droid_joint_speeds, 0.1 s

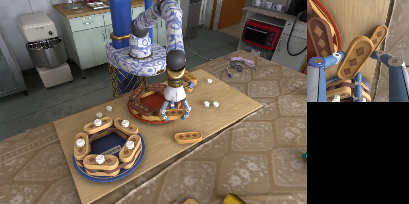R joints 1 52 -32 73 30 58 -5, 622 -189 122, 8 -3 -100, 85 -52 8, 67, tips 0 -43 147, 35 21 146, -35 21 146. Torso joints 512. Base. Camera 1100 -638 706, -64 45 -62, 58 81 -1

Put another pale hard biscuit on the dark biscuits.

[-0.04, -0.52, -0.12, 0.84, -0.06, -0.28, -0.09, 0.63, 0.000, 0.000, 0.000, 0.000, 0.000, 0.000, 0.000, 0.000, 0.000, 0.000, 0.000, 0.000, 0.00]
